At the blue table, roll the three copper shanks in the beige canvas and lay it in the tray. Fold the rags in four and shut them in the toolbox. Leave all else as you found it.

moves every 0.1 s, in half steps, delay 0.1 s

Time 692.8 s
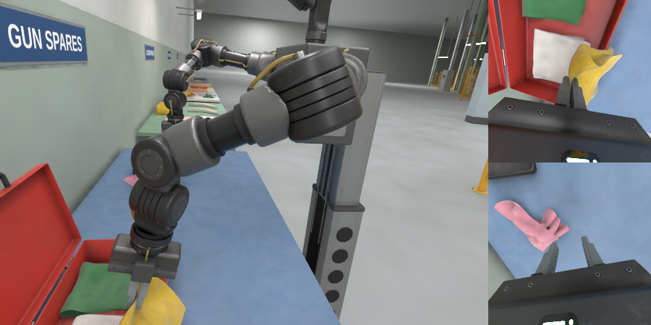C518 R431596557500600500598500521045e451493603 L452612360477597496596524517004e519509351

L455536493499500504500e462516519
L455536493499500504500e457518522
L457540492499500504500
L457540492499500504500
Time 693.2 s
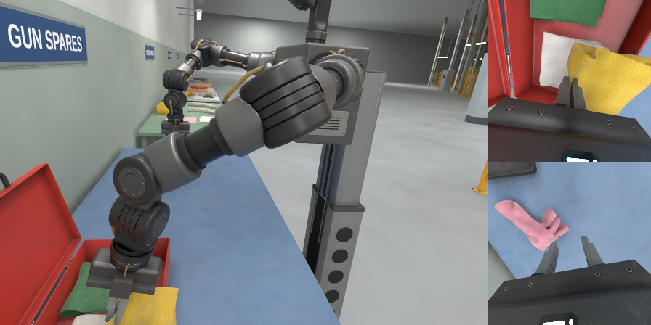C518 R431596557500600500598500521045e451493603 L444618358475597496595526517004e511513355

L459542494499500504500
L457540492
L457540492
L459540494
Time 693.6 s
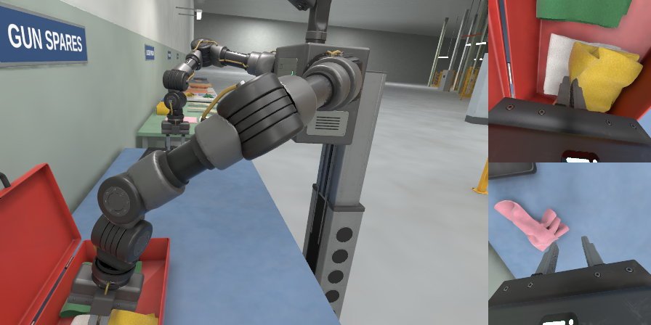C518 R431596557500600500598500521045e451493603 L435627357473596496595527517004e503520361

L470534496
L483526498
L493514499
L499506499
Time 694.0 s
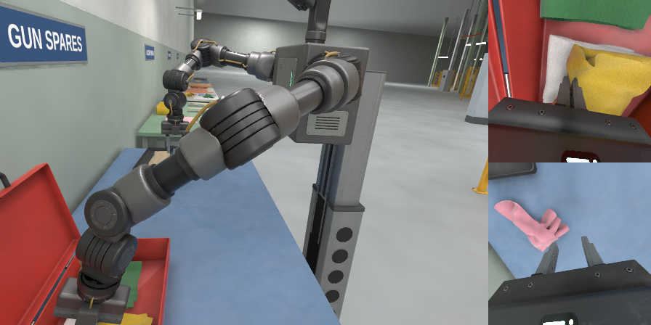C518 R431596557500600500598500521045e451493603 L431632356473596496595527517004e498525365

hold
hold
hold
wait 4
L496498499500500500508
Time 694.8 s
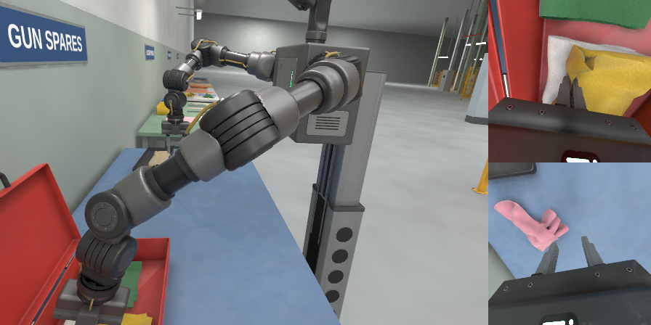C518 R431596557500600500598500521045e451493603 L431632356473596495595527517004e498525365

L490494499500500500531
L483488498
L479480496499500501521
L484466496
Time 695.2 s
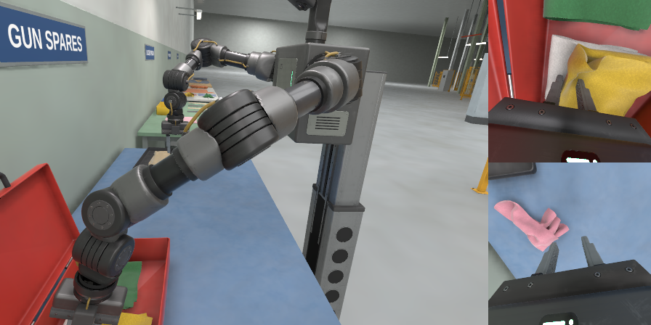C518 R431596557500600500598500521045e451493603 L428630356473596495595528517041e496525367

L496454499500500500500
L503446500
L507446504500500500503e512458481
L513450507e519456480
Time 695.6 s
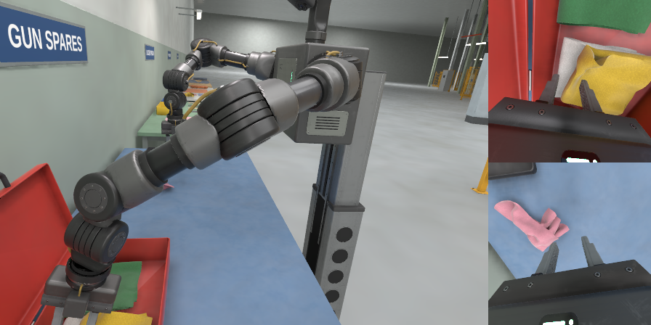C518 R431596557500600500598500521045e451493603 L428620356472596495595528517044e498518364

L524454509
L536456515
L541460517
L540468516
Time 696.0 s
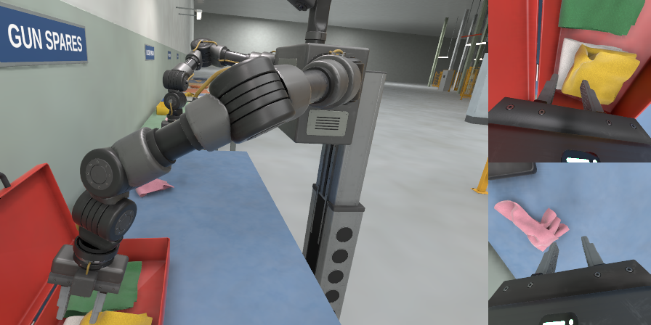C518 R431596557500600500598500521045e451493603 L434612358472596495594528517044e505511358

L530478512
L516488507
L504496504
hold
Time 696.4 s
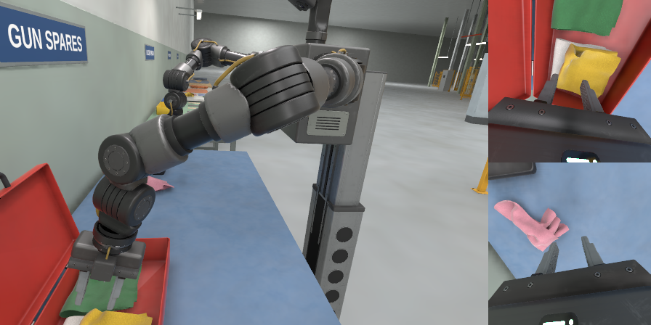C518 R431596557500600500598500521045e451493603 L438609360472596495594528517044e509509356

hold
hold
R494500494500494503500 L510490521501496499500
R486502489502486504500 L519478543503494497500
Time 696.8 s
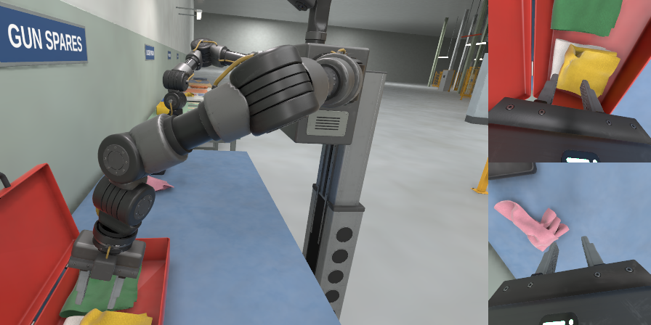C518 R431596557500600500598500522045e451493603 L438609360473596495595528517044e509509356

R476504482502478504500 L528466572504490498500
R470504479504474504500 L532462588506486497500
R467504474504472507500 L531460601506484497500e489478506
R464504474504470507500 L525464604506484497500e475476515
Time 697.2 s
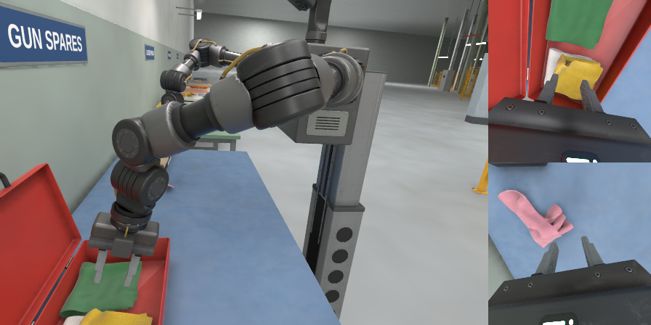C518 R426597553497600502593502536045e449493597 L444602374474597496593526525044e510505355

R463504473504470507500 L516476604507484496500
R463506473504468507500 L509484606507482496500
R460504470504466507500e489514468 L501488609507482496500
R460506470506466508500e489520468 L500492610507482496500
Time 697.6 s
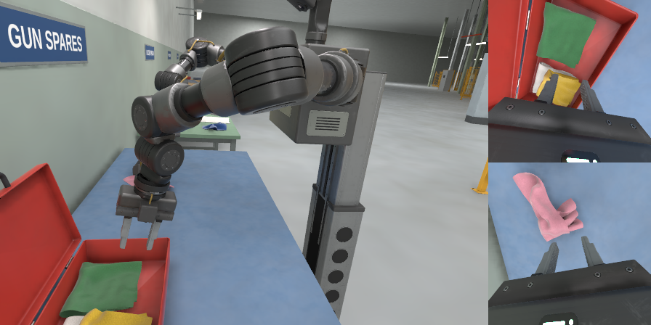C518 R419598548492600504584505555045e447494589 L447597395477597497590523537044e501503361

R458506468506466508500 L497492613507482496500
R457504467504466510500 L495494615507480496500
R458504468503466508500e492520468 L491496613507480496500
R458504466504464507500 L488496613507482496500
